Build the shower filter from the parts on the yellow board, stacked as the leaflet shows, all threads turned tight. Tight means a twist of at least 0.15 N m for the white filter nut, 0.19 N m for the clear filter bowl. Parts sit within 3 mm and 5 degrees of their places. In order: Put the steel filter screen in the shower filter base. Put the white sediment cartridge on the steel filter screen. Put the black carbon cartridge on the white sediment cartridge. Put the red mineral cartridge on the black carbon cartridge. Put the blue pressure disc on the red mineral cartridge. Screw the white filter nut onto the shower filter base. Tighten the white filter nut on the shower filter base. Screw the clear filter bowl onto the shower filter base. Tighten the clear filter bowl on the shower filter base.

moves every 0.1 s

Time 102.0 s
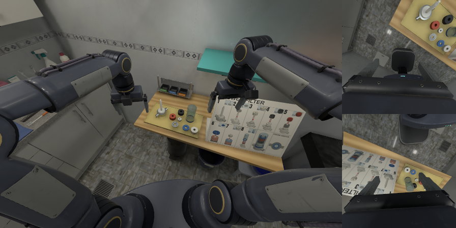C550 R553593335500600500401500489110e574535260 L456604342500600500599500512110e427535270

R500499499 L500499499
B502504500
B506511500
B508516500
B506512500
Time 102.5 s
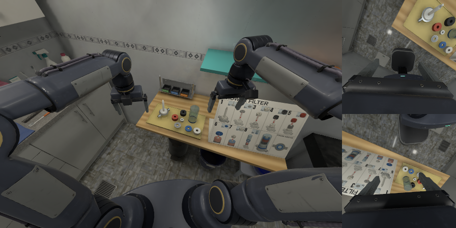C550 R553593335500600500401500489110e575535259 L456604342500600500599500512110e428535270

hold
B501501500
hold
B501502500
B502504500
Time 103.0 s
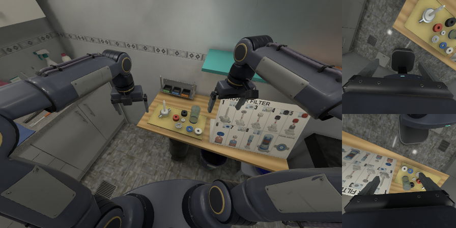C550 R553593335500600500401500489110e574535260 L456604342500600500599500512110e427535270

B502505500
L499500499 B502505500
B503505500
B504506500
B504507500
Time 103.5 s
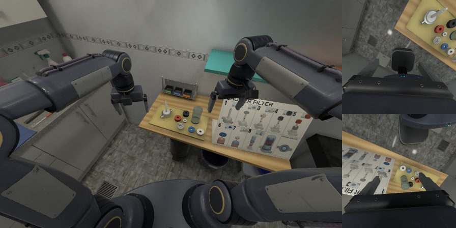C550 R553593335500600500401500489110e575535260 L456604342500600500599500512110e427535270

B504508500
B504508500
B504508500
B504508500
B505509500
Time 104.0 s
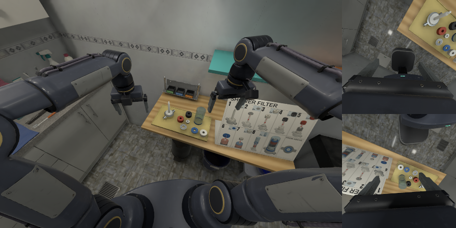C550 R553593335500600500401500489110e575535259 L456604342500600500599500512110e428535270

B505510500
B505510500
B505509500
B505509500
B505510500
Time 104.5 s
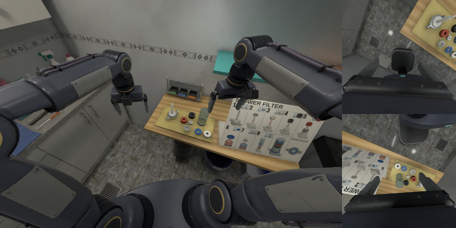C550 R553593335500600500401500489110e575535259 L456604342500600500599500512110e428535270

B505510499
B505509499
B505509500
B504508500
B504508500
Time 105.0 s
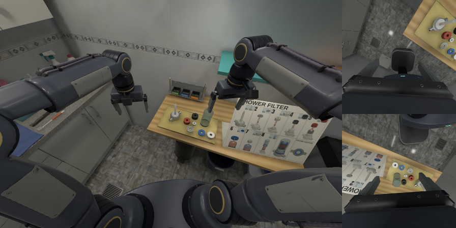C550 R553593335500600500401500489110e575535259 L456604342500600500599500512110e428535270

B504508500
B504507500
B503506500
B503506500
B503506500
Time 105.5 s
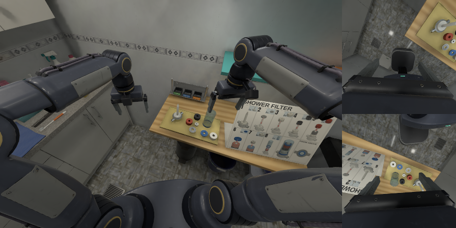C550 R553593335500600500401500489110e575535260 L456604342500600500599500512110e427535270

B503505500
B502504500
B501503500
B501502500
hold
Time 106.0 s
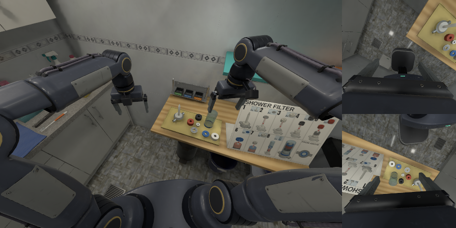C550 R553593335500600500401500489110e574535260 L456604342500600500599500512110e427535270

hold
hold
hold
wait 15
R497509501498489499460
R494520504495476499460
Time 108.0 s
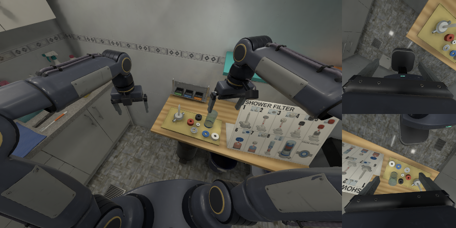C550 R553594336501600499401500483110e574535261 L456604342500600500599500512110e427535271

R490531508493463497460
R489538510492454495460
R489542512492450493468
R489543513493448492500
R489543514495448491500
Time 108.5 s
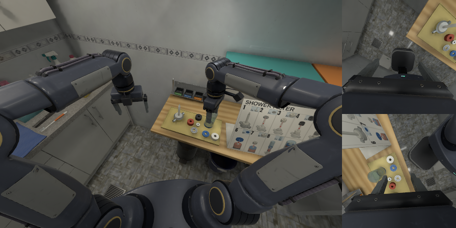C550 R547615342516598490447500415057e574537280 L456604342500600500599500512110e427535270

R489542515497449490500
R489542517499448489500
R488542518501448489500
R487541518504449490500
R486542519506448490500e496511524
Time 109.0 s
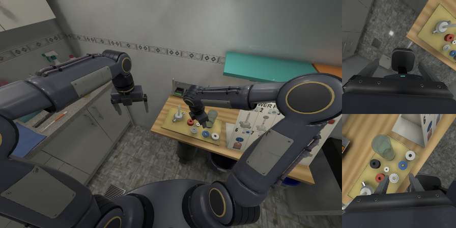C550 R541638352535592516541500409055e569543297 L456604342500600500599500512110e427535270

R488539516507452492500e499511520
R490537512507456494500e501510515
R494527506506467496500
R497517503504479498500
R499508501503489500500
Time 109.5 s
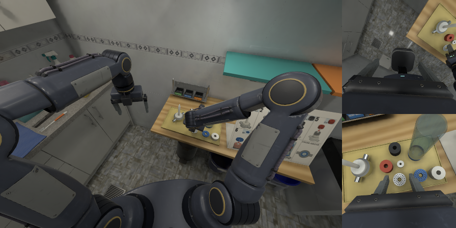C550 R537655358523586546590499456055e569547305 L456604342500600500599500512110e427535270

R499503500502495500500
R500500499
R501500499500500500500
hold
hold
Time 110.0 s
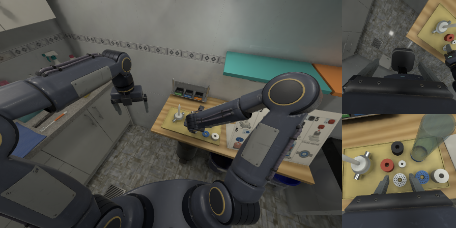C550 R536656358521585548592500460055e570547305 L456604342500600500599500512110e427535270

R500499499
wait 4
R500499498
hold
hold
hold
R500508499
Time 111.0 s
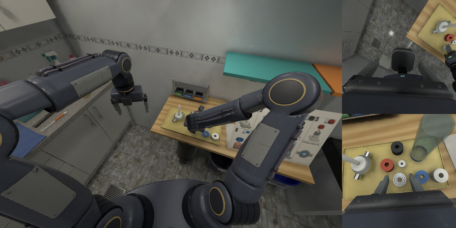C550 R536656357521585548592500460055e570547305 L456604342500600500599500512110e427535270

R500517499
R501519499
R500515499
R500508498
hold
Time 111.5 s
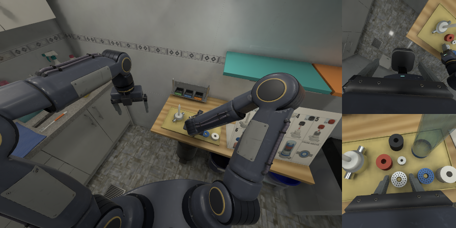C550 R537664357521585548592500460055e568552311 L456604342500600500599500512110e427535270

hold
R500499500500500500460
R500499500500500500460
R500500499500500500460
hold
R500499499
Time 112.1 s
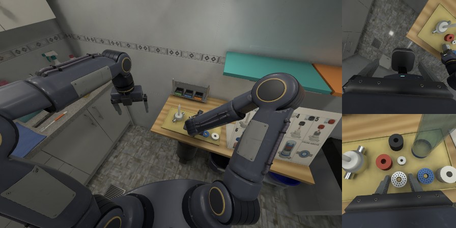C550 R537664357521585548592500460045e568552312 L456604342500600500599500512110e427535270

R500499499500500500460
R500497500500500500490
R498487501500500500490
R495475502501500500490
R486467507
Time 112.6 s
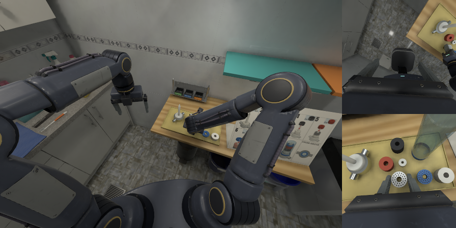C550 R536661358521585548592500460044e569549307 L456604342500600500599500512110e427535270

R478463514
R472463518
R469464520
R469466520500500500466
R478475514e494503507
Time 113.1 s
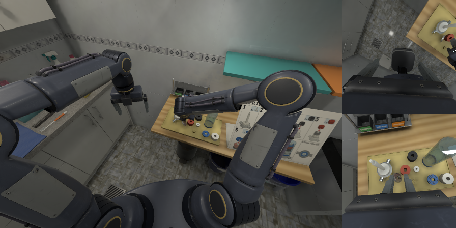C550 R521640368521585548592500460020e564546305 L456604342500600500599500512110e427535270

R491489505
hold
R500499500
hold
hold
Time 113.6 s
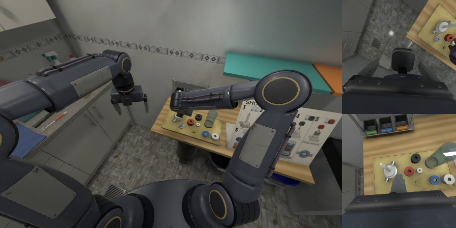C550 R519637370521585548592500460000e564546306 L456604342500600500599500512110e427535270

R498512498500500500540
R496526496500500500540
R495537496500500500540
R496541496500500500540
R497533497500500500540
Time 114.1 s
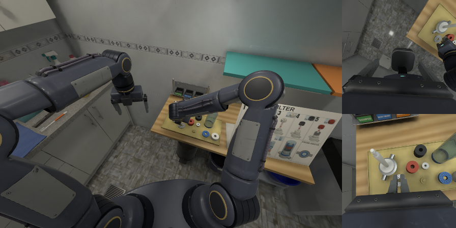C550 R517653368521585548592500460014e559552314 L456604342500600500599500512110e427535270

R499521498500500500540
R500511499500500500534
R500504499
R500501499
hold
hold
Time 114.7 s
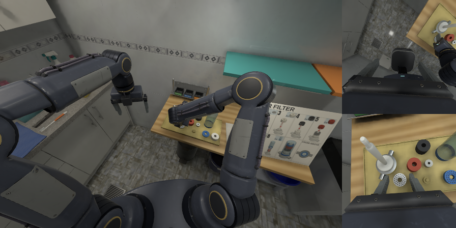C550 R517658368521585548592500460056e557555318 L456604342500600500599500512110e427535270

hold
R500508499
R501517499
R501519499501499500500
R501515499
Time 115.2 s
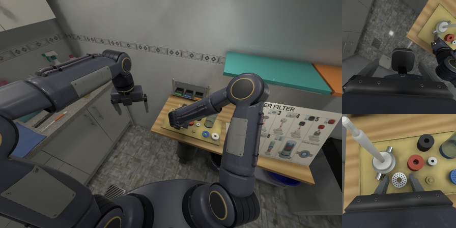C550 R517665368521585548592500461056e556557321 L456604342500600500599500512110e427535270

R500508499
hold
hold
R500499499500500500460
R500499499500500500460
R500499500500500500460
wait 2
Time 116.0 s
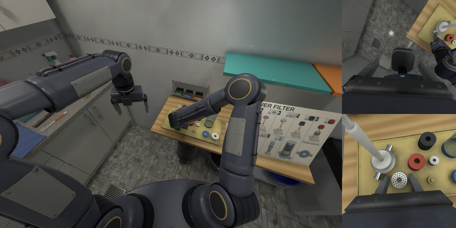C550 R517666368521585548592500461046e555559322 L456604342500600500599500512110e427535270

R500500499500500500460
R500498499500500500490
R500487499500500500490e507496495
R498474501500500500490
R496462504
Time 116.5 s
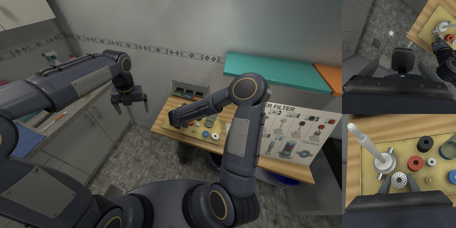C550 R517661369521585548592500461044e557556319 L456604342500600500599500512110e427535270

R492454508
R490451510
R489453510
R490455510
R491460509
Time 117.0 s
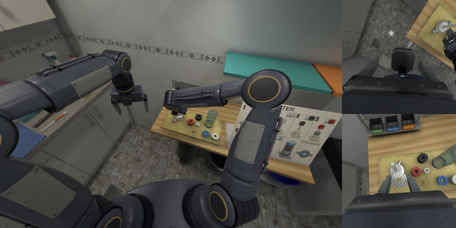C550 R512636374521585548592500461044e559549311 L456604342500600500599500512110e427535270

R493470507
R496483504
hold
R500500500
hold
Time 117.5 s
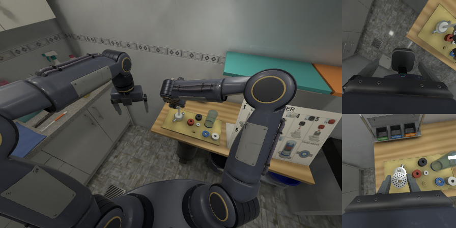C550 R509627376521585548592500461044e558547309 L456604342500600500599500512110e427535270

hold
R500500499
hold
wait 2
R505499509
R509500518
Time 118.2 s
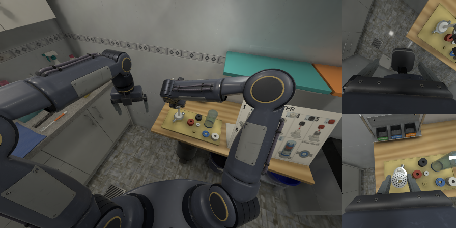C550 R510628378521585548592500461044e558548310 L456604342500600500599500512110e427535270

R509504519
R507508514
R503513507e502508510
R501516502
R500517499
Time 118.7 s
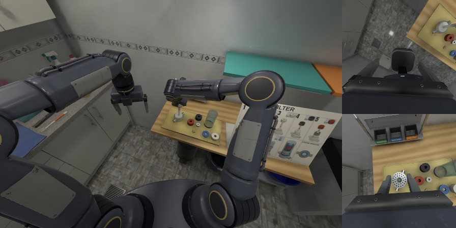C550 R513633385521585548592500461044e559552315 L456604342500600500599500512110e427535270

R500519498
R500525499
R500532499
R500535499
R500534499
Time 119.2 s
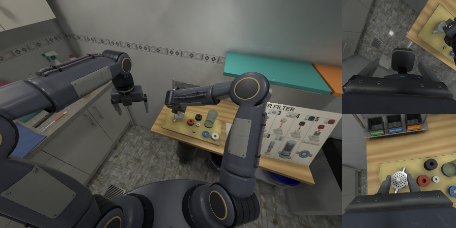C550 R513647385521585548592500461044e556557320 L456604342500600500599500512110e427535270

R500525499
R500515498500500501512
R500507498
hold
hold
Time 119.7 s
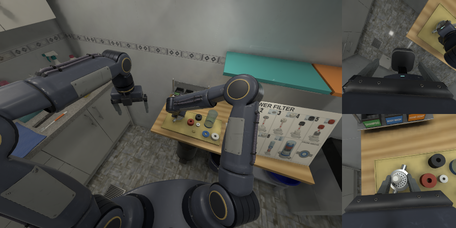C550 R513657385520585548592500461044e555560323 L456604342500600500599500512110e427535270

hold
hold
R500499500
hold
R500499499
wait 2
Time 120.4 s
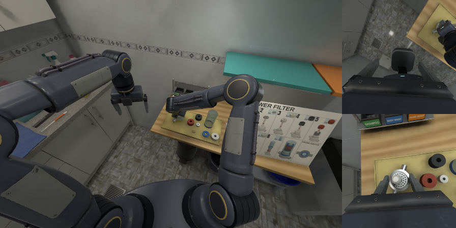C550 R513657385520585548592500461056e555560323 L456604342500600500599500512110e427535270

R500486499
R500471499
R500455499e510485484
R502446498500501500500e512483481
R510443493499504500500
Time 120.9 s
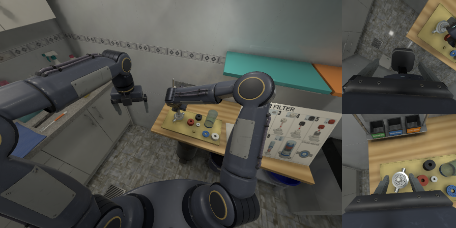C550 R513643384520585548592501461056e558554316 L456604342500600500599500512110e427535270

R519451486497508501500
R533479476495515503500
R544508468494521504500
R549523464493523504500
R549527463493524505500
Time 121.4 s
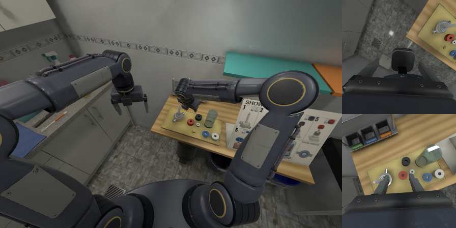C550 R531633371527590533576501435056e568546304 L456604342500600500599500512110e427535270

R547527464494523506500
R546527464495523506500
R546527465495523507500
R544526466495522507500
R541524468496520507500
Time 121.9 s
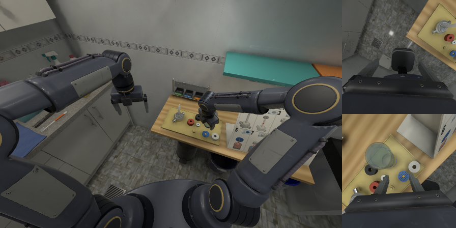C550 R557648352525596512542500409056e577544294 L456604342500600500599500512110e427535270

R533521473498517505500
R522517481499512503500
R511513490499506502500
R504508497
R500504499
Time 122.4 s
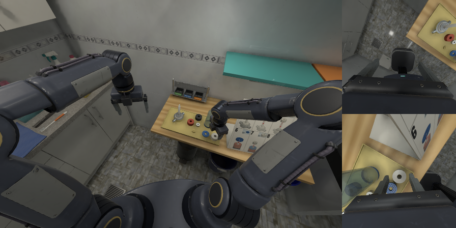C550 R567657344521598505524500403056e580544291 L456604342500600500599500512110e427535270

hold
R500500499
hold
hold
hold
R500507499
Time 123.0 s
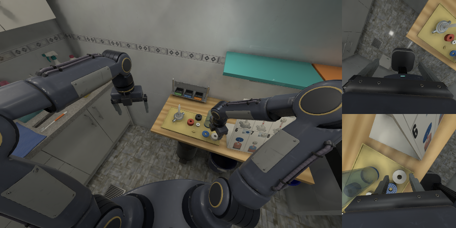C550 R567657344521598505525500403056e580544292 L456604342500600500599500512110e427535270

R500515498
R500517498
R499513499
R499507499
hold
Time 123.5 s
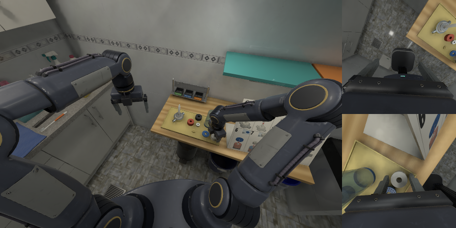C550 R567665344521598505524500403056e580547297 L456604342500600500599500512110e427535270

hold
R500499499500500500460
R500499499500500500460
R500499499500500500460
R500499499500500500460
R500499499500500500490
R500499499500500500490
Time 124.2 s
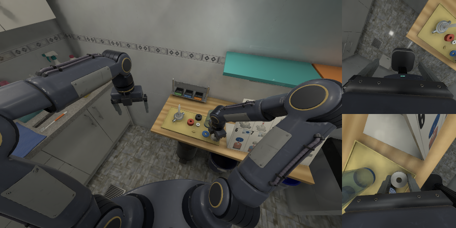C550 R567665344521598505525500403043e580547297 L456604342500600500599500512110e427535270

R500497499500500500490
R500486499
R499472500
R496460502
R492454505
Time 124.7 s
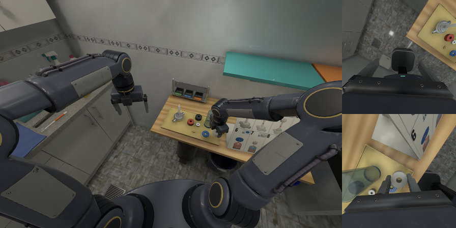C550 R566651345521598505525500403043e579543290 L456604342500600500599500512110e427535270

R482457511
R472465519
R464474525e495507520
R461482527
R458485529
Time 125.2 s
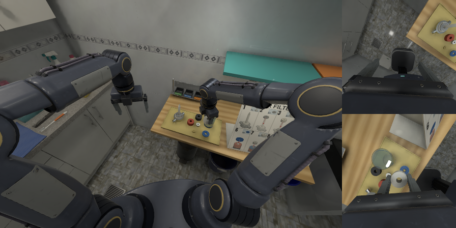C550 R549635357521598505525500403043e576543293 L456604342500600500599500512110e427535270

R458485529
R459486528
R459486528
R459486528
R459485528
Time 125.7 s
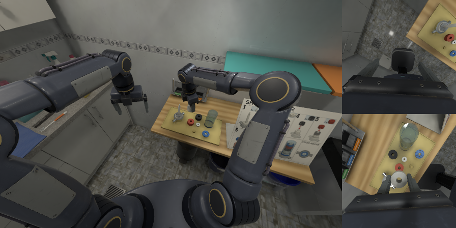C550 R527628373521598505525499403043e565550310 L456604342500600500599500512110e427535270

R461486527
R465489524
R474496518
R486505510
R496506503
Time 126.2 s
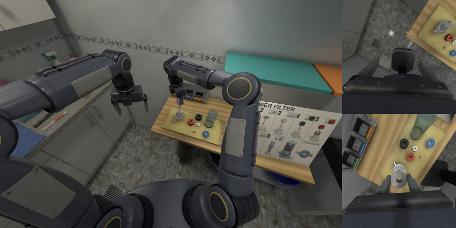C550 R513626383521598505524500403043e552557321 L457604342500600500599500512110e427535270

R499503500
R500501499
hold
hold
hold
R501507498
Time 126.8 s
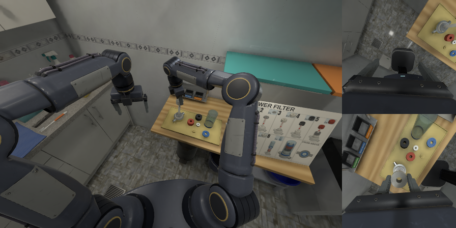C550 R513627383521598505525500403043e552557321 L456604342500600500599500512110e427535270

R501515498
R501519499
R500519500
R500523499
R500527499
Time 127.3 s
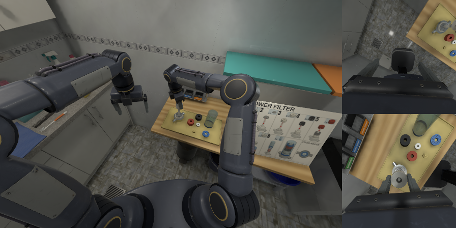C550 R513636383521598505525500403043e552560324 L456604342500600500599500512110e427535270

R500532499e501512510
R500536498e500515512
R501528499
R501518499501500500512
R500507499
